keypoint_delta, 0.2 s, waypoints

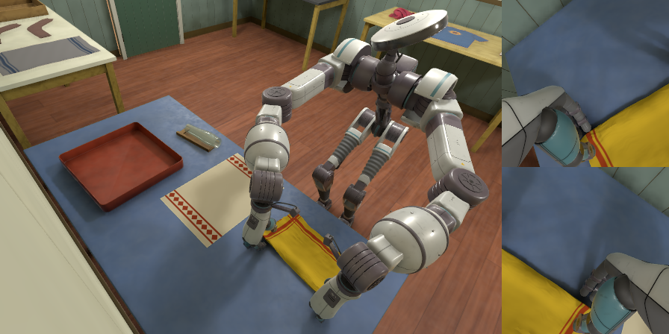R 116 838 529, 40 84 37, -63 54 -56, 42, tips 21 28 155, 30 90 158, 5 91 158. L 293 840 333, 40 84 36, 63 -54 56, 22, tips 22 -39 154, 30 -82 155, 5 -80 156. Base. Camera 877, 5 70 71, 100 -8 0

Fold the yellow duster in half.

R496497496528476525471524475t500474498i500522497m500517497 L496498497521482519479518481t499521500i500485500m500486500 B500500500
